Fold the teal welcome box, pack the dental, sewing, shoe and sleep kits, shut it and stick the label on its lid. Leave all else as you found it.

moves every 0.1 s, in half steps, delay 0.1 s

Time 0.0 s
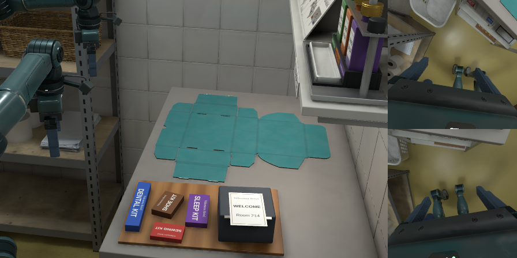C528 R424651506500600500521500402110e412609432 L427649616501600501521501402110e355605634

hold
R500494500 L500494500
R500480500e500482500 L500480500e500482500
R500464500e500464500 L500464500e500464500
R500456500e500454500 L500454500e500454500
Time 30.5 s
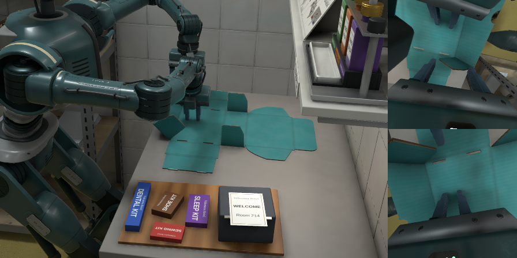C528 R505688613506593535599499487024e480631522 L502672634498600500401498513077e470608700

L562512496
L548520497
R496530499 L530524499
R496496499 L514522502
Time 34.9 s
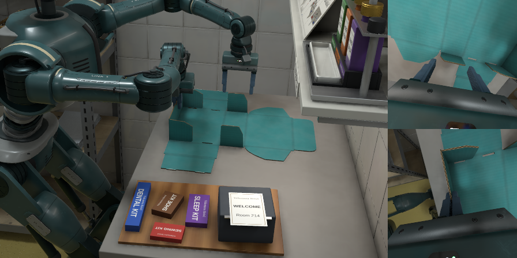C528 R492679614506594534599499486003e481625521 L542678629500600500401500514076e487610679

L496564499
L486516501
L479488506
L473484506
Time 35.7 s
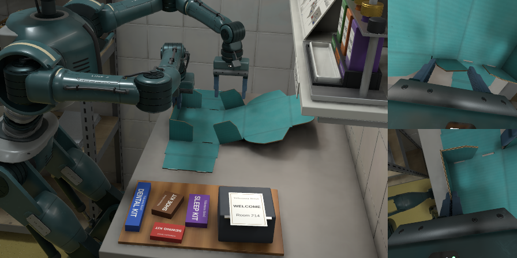C528 R492679614505594535599500488003e481625521 L534675630503600500401503514078e483609686

L445492511
L443498511
L437506512
L434514512
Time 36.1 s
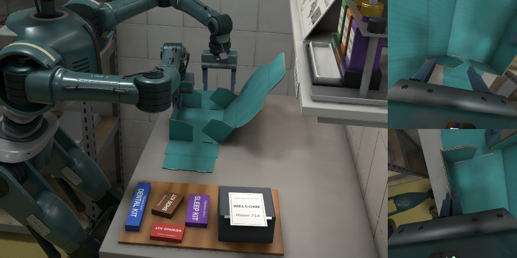C528 R492679614505594535599499488003e481625521 L522671632504600500401504515077e478608692

L444522512e482502521
L460528510
L479530506
R506528500 L488534505
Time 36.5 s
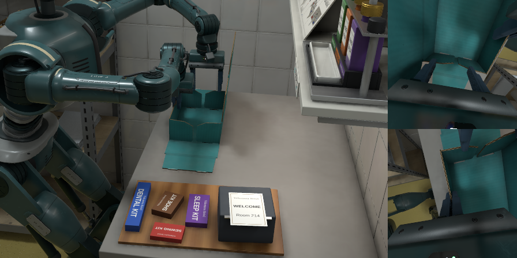C528 R492679614505594535599499488003e481625521 L516672633504600499401504514075e474608696

R506518500 L488536505
R506508500497502503517
R506504500
hold
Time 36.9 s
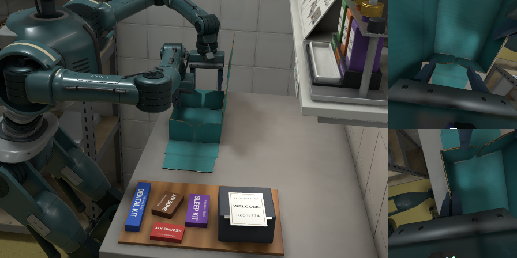C528 R492679614504594534599500487017e481625521 L516672633503600499401503514075e474608696

hold
R503494500
R504460495500502500500
R503428487500508500500
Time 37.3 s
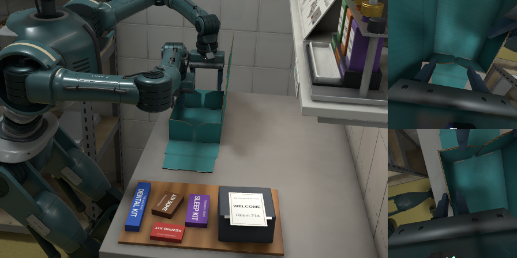C528 R492676614505594534599500486020e481624520 L516672633503600499401503514075e475608696

R501434456496528505500e492448464
R497460424492548509500
R497480402491556513500
R497490400491558513500
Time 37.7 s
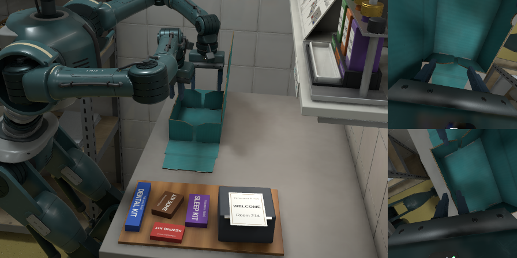C528 R491665597509596527589505454020e478615509 L516672633502600499401503514075e475608696

R498496398491556513500
R501498398490556512480
R503500396491556511500e464484429
R504500398491556511500e461486432
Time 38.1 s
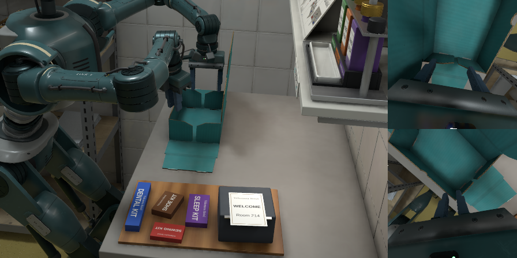C528 R491665575511598517562507422005e471612494 L516672633502600499401503514075e475608696

R507506397491556513500e460494436
R511512399491556513500e459500441
R514518401490556512500e459504443
R517520401490554512500e460506449
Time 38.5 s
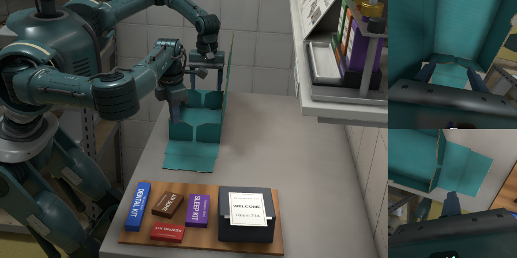C528 R492666556508599509530506405000e462612481 L516672633502600499401502514075e475608696

R519522402492556512500e460508455
R517528404491554511500e463512460
R514546422492544509500e474518472
R512564444493530508500
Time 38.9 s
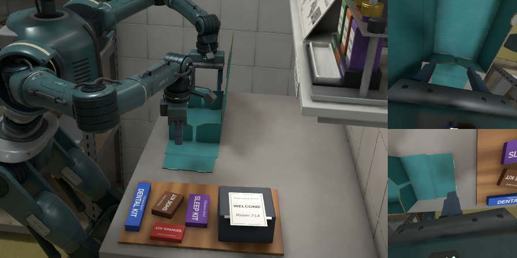C528 R496673537502600502492502400000e455614473 L516672633502600499401502514075e475608696

R506548471496516505500
R502518491
hold
hold
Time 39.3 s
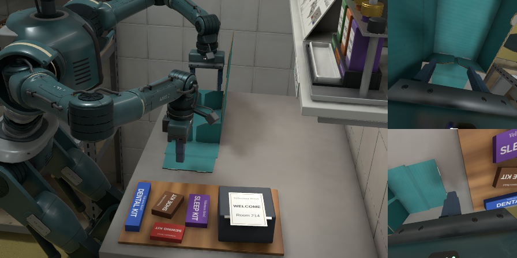C528 R496679533500600500485500401000e454617472 L516672633502600499401502514075e475608696

hold
hold
R503502503
R505502504
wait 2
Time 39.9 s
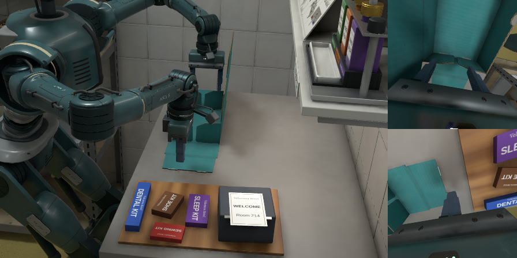C528 R496679533500600500485500401000e454617472 L516672633502600499401502514075e475608696

hold
R509532505500498500500
R513562509500496500500
R509564508
R503542505
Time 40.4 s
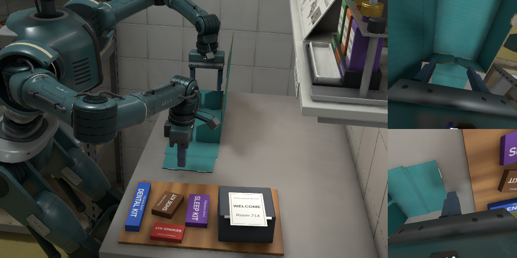C528 R498687534500600500487500401000e456621473 L516672633502600499401502514075e475608696

R502520513
R506506521
R504504520
R504500511503500500500
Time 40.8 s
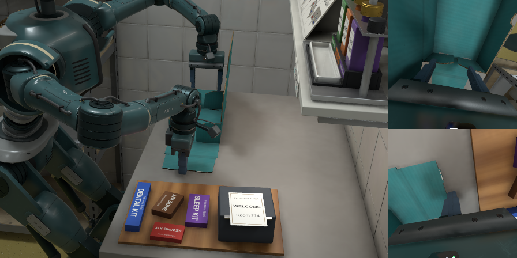C528 R498690536500600499487499401000e458622475 L516672633502600499401502514075e475608695

R504490511511500499500
R502480513524500497500
R504472514542500494500
R504468517556498493500e432512444
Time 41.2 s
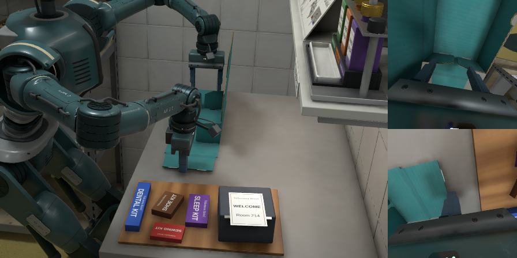C528 R498687537501600509487509401000e452624470 L516672633502600500401502514075e475608696

R503466521570498492500
R503466527577500490500
R505474531569502491500
R507482541555502492500
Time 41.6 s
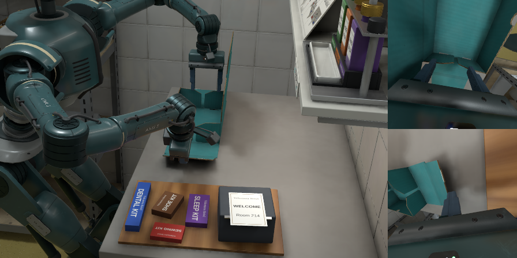C528 R499680540507583555489555417000e437630461 L516672633502600500401502514075e475608696

R509490553532500496500
R510494559511500499500
R509482550492500501500
R509468545482500503500
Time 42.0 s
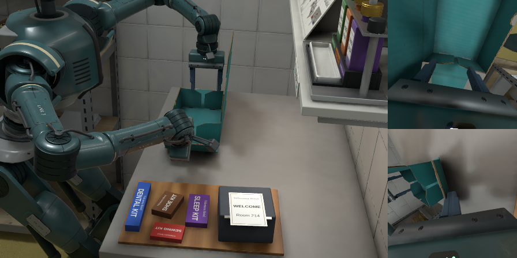C528 R500678549509572569490569429000e440632462 L516672633502600500401502514075e475608696

R508460549473500503500e561452534
R508458549465500504500
R511460552462500504500
R510466556461502506500
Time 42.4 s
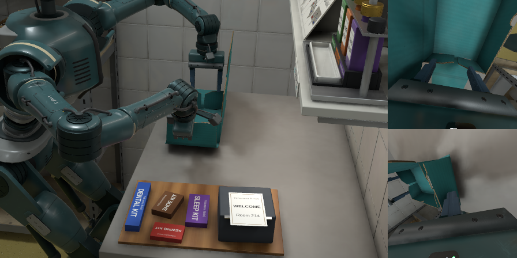C528 R501669559507585552489553416000e454621472 L516672633502600499401503514075e475608696

R511472560458502506500
R513480561454500505500
R512488556459500504500
R510492546466500502516e542454595
